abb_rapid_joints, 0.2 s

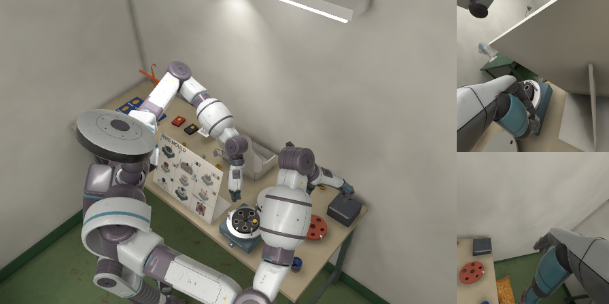R joints 98 35 -49 106 56 -108 52, 724 -124 1327, 0 0 -100, 100 0 0, 119, tips 21 -14 152, 30 130 154, 6 130 155. L joints 105 74 -115 127 103 -42 -52, 436 225 913, 0 0 -100, 2 100 0, 2, tips 21 -41 153, 24 -72 155, 9 -56 79. Torso joints 517. Base. Camera 388 -939 2440, 2 69 -72, 100 -7 -4
T_ROB_R: MoveAbsJ [98.4,35.1,-48.7,106.3,56.3,-107.5,52.2], vmax, fine, tool0;
T_ROB_R: g_MoveTo 119.0;
T_ROB_R: Set_thumb [21.3,-13.6,151.9];
T_ROB_R: Set_index [30.0,129.6,153.6];
T_ROB_R: Set_middle [5.7,130.3,154.5];
T_ROB_L: MoveAbsJ [105.0,73.7,-114.8,126.9,102.8,-41.5,-52.5], vmax, fine, tool0;
T_ROB_L: g_MoveTo 2.2;
T_ROB_L: Set_thumb [21.5,-41.3,152.6];
T_ROB_L: Set_index [24.1,-72.0,154.9];
T_ROB_L: Set_middle [8.9,-55.8,78.9];
Set_torso [516.6];
Set_base [0.0,0.0,0.0];

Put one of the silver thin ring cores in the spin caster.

T_ROB_R: MoveAbsJ [98.3,35.1,-48.7,106.3,56.4,-107.4,52.2], vmax, fine, tool0;
T_ROB_R: Set_thumb [21.2,-13.5,151.9];
T_ROB_L: MoveAbsJ [105.7,67.3,-113.7,125.3,106.3,-44.5,-56.7], vmax, fine, tool0;
T_ROB_L: g_MoveTo 0.0;
T_ROB_L: Set_thumb [22.6,-52.2,149.3];
T_ROB_L: Set_index [26.2,-60.5,151.2];
T_ROB_L: Set_middle [8.8,-55.0,79.4];
Set_base [-0.2,0.0,0.0];
